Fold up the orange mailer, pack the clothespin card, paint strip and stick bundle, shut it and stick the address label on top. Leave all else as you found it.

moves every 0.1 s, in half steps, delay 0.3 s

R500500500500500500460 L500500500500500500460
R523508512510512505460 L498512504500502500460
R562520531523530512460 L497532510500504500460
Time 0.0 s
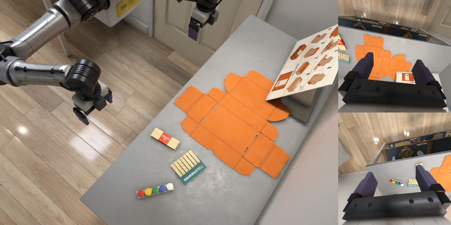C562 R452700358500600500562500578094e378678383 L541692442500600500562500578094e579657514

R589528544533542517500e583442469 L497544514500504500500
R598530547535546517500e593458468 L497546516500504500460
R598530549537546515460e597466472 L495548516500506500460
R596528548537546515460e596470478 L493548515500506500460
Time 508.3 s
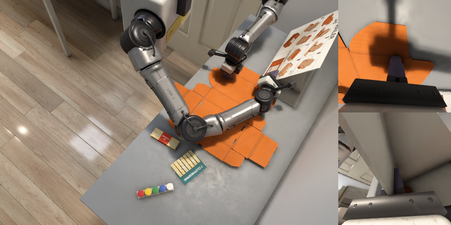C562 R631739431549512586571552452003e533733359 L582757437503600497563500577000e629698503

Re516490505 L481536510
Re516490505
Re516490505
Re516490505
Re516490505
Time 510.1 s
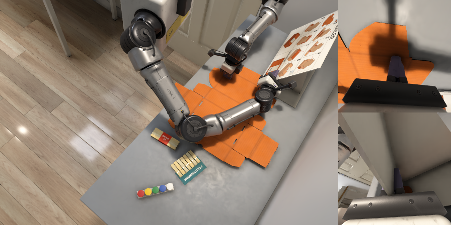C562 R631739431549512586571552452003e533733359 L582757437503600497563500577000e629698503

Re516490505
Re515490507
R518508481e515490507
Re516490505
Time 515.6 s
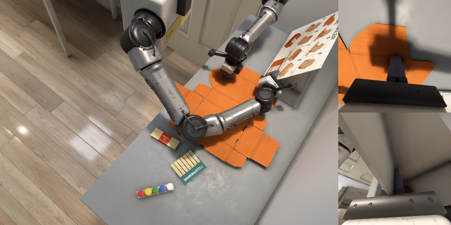C562 R632739431550512586570553452003e534733359 L582757437503600497563500577000e629698503

Re515494507
Re515494507
Re515492507
Re515492507
Re515492507
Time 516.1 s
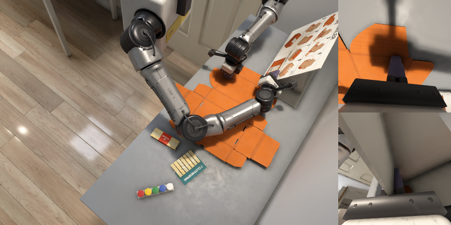C562 R632739431550512586570552452003e534733359 L582757437503600497563500577000e629698503

Re515492507
Re515492507
Re515492507
Re515492507
Re515492507
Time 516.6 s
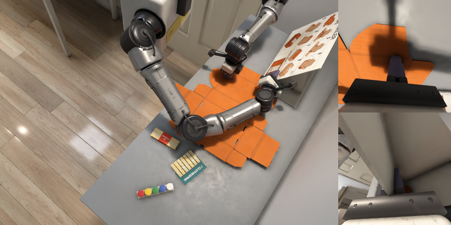C562 R632739431550512586570553452003e534733359 L582757437503600497563500577000e629698503

Re516492505
Re516492505
Re515492507 L479536512
Re515492507
R518508479e515492507
Re515492507
Re515492507
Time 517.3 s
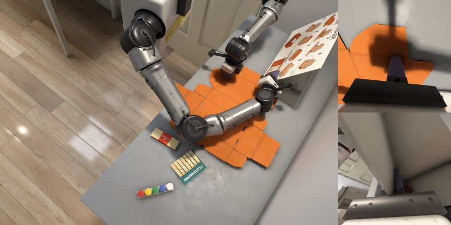C562 R632739431550512586570553452003e534733359 L582757437503600497563500577000e629698503

Re515492507
Re515492507
Re515492507
Re515492507
Re515492507
R518506479e515492507
Re515492507
Re515492507
Re515492507
Re515492507
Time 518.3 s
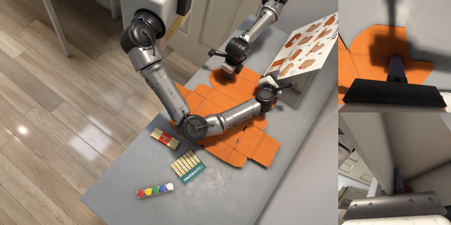C562 R632739431550512586570553452003e534732359 L582757437503600497563500577000e629698503

Re515492507
Re515492507
Re515492507
Re515492507
Re515492507
Re515492507
Re515492507
Re515492507
Re515492507
Re515492507
Re515492507
R518508479e515492507
Re515492507
Re515492507
Re515492507
Re515492507
Re515492507
Re515492507
Re515492507
Re515492507
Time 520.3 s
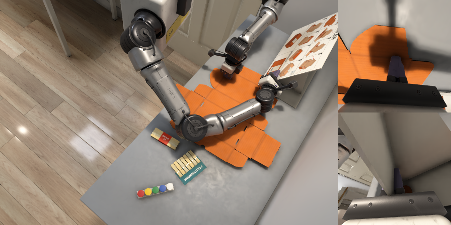C562 R632739431550512586570553452003e534732359 L582757437503600497563500577000e629698503

Re515492507
Re515492507
Re515492507
Re515492507
Re515492507
Re515492507
Re515494509
Re515494509
Re515494507
R518508479e515492507
Re515492507
Re515492507
Re515492507
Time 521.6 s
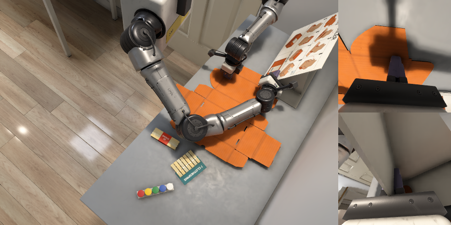C562 R632739431550512586570553452003e534732359 L582757437503600497563500577000e629698503

Re515494509
Re515494509
Re515492507
Re515492507
Re515492507
Re515494509
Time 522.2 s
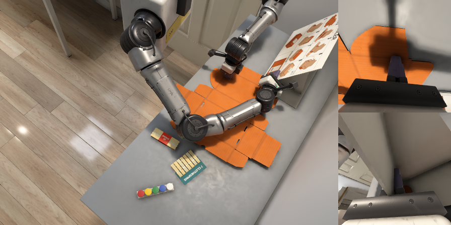C562 R632739431550512586570553452003e534732359 L582757437503600497563500577000e629698503

R518508477e515494509
Re515492507
Re515494507
Re515492507
Re515494509
Re515494509
Re515492507
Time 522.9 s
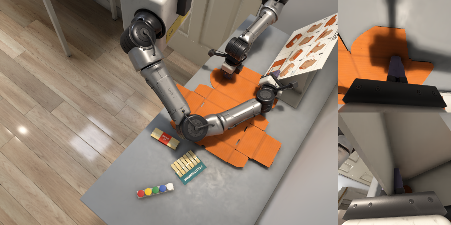C562 R632739431550512586570553452003e534732359 L582757437503600497563500577000e629698503

Re515492507
Re515492507
Re515492507
Re515492507
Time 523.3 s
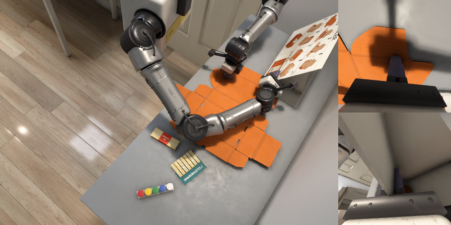C562 R633739431550512586570553452003e534732359 L582757437503600497563500577000e629698503

Re515494509
Re515496509
Re515494507
Re515494507
Re515492509
Re515492509
Re515494507
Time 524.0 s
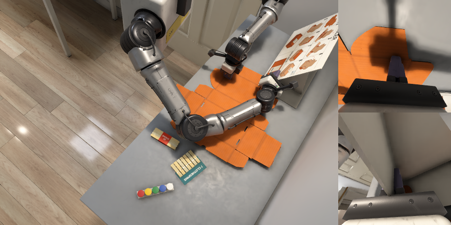C562 R633739431550512586570553452003e534732359 L582757437503600497563500577000e629698503

Re515494507
Re515494507
Re515492507
Re515492507
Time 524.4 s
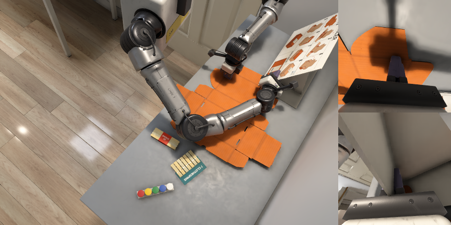C562 R633739431550512586570553452003e534732359 L582757437503600497563500577000e629698503

Re515492509
Re515494509
Re515494507
Re515494507
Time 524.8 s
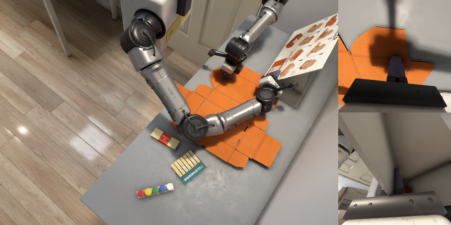C562 R633739431550512586570553452003e534732359 L582757437503600497563500577000e629698503

Re515492507
Re515492507
Re515494507
Re515492507
Re515494509
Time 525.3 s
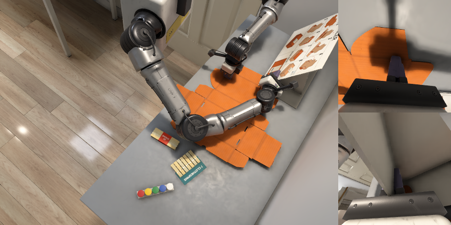C562 R633739431550512586570553452003e534732359 L582757437503600497563500577000e629698503

Re515494509
Re515494507
Re515492507
Re515492507
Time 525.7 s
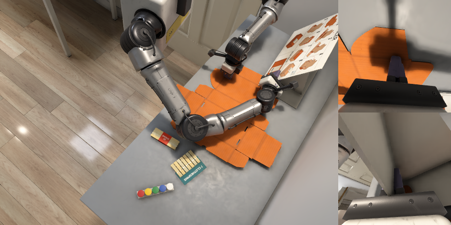C562 R633739431550512586570553452003e534732359 L582757437503600497563500577000e629698503

Re515492507
Re515494507
Re515494507
Re515492507
Re515494509
Re515494509
R516508479e515492507
Re515492507
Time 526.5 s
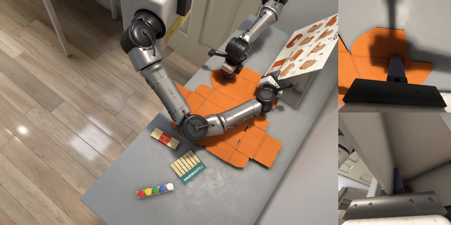C562 R633739431550512586570553452003e534732359 L582757437503600497563500577000e629698503

Re513494507
Re513494507
Re513494507
Re513492507
Re513492507
Re513494507
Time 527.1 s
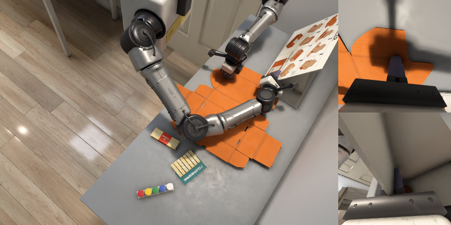C562 R633739431550512586570553452003e534732359 L582757437503600497563500577000e629698503

R514508481e513494507 L481534512
R511506485e513492507 L487524509
R507504491e512492505 L494514505
R504502496e512490503 L496502504
R502500500e510492503 L498492504
Re506494503 L500484502
R494502505e500494498 L502482500
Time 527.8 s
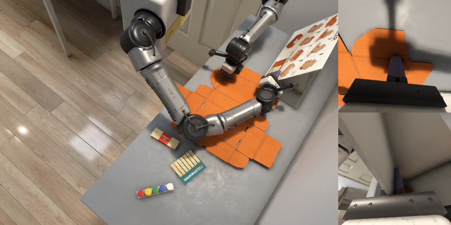C562 R633739430550513586570552451003e534732359 L582757437502600498564500577000e629698503

R483502507e491496491 L500482500
R475502508500500502500e485494485 L493486491
R471502508e483494483 L471494463
R471502508500500504500e483494485 L451500436
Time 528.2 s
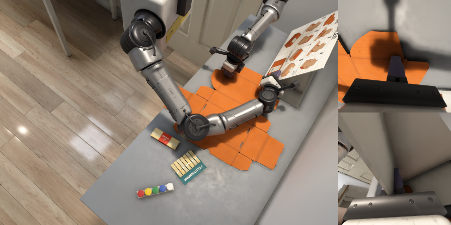C562 R633739431547513587571553453003e535732360 L582754437500600500564500577000e629696503

R471502508500502504500e481496484 L444502425
R471502508e483494485 L444502425
R473502510500502504500e485490483 L444504429
R475502508e487490485 L444504429
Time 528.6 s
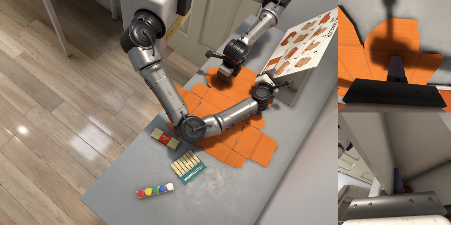C562 R627739433548513587570553453003e532731357 L575752428500600500564500577000e626696494

Re493494491 L444502427
Re498496496 L446502425
R500502500e500496498 L446502427
Re500494498 L453504438
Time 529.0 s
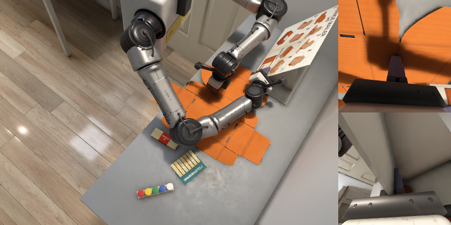C562 R622739435550513586570553451003e528731354 L563753412500600500564500577000e617697476

Re500494498 L471512465
Re500494496 L493518489
R500502502e502494496 L502516500
Re502494496 L502510502
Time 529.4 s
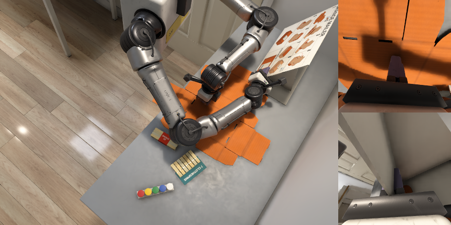C562 R622739434550513586570553452003e528731354 L552753398500600500564500577000e606698462

Re502494498 L500508500
Re502492498 L500508500
Re502494498 L500510500
Re502494496 L500510502
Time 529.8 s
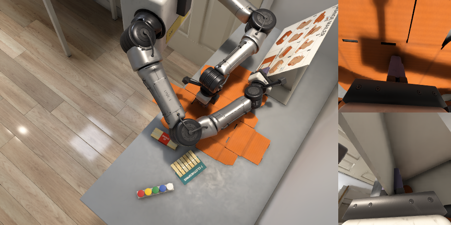C562 R621739435550513586570553452003e528731354 L552756398500600500564500577000e604700461

R500502500501500506500e502492496 L500510502
Re502492496 L498510502
L498514504
L496518504
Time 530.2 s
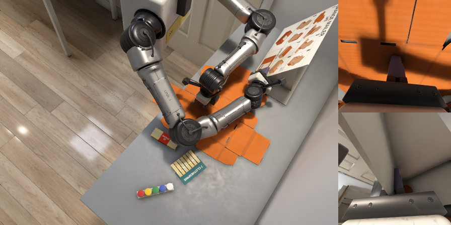C562 R621739435550513586570553451003e528731354 L552757398500600500564500577000e604701461

L494520505
L494524505
hold
hold
hold
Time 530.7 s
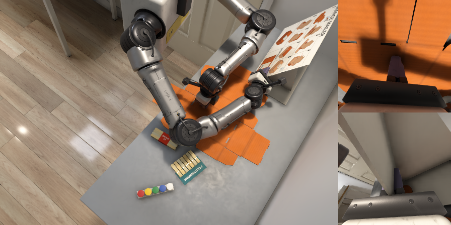C562 R621739434550513586570553452003e528731354 L552757398500600499564500577000e604701461

R502502502 L492524505
hold
hold
L490524505
R504502504
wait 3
L488524505
R505504506
L488524503
hold
R507504507 L486526503
hold
hold
